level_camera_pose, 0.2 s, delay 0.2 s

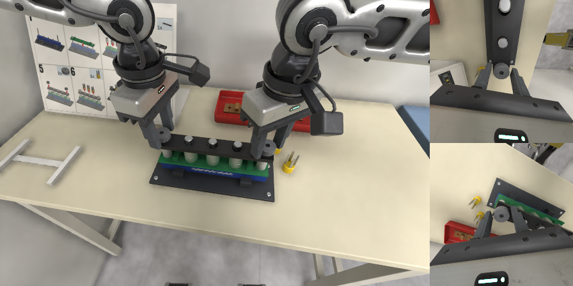R 98 276 231, 0 100 0, -88 0 -47, 41. L -104 277 264, 0 100 0, -33 0 -94, 41. Base. Head 1 49. Camera 1249, 0 76 65, 100 0 0
R524569308500600500412500453041 L474569316500600500467500406041 B500500500 E500500

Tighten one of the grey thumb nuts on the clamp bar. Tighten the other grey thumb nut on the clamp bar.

R524569308500600500431500428041 L474569316500600500498500400041
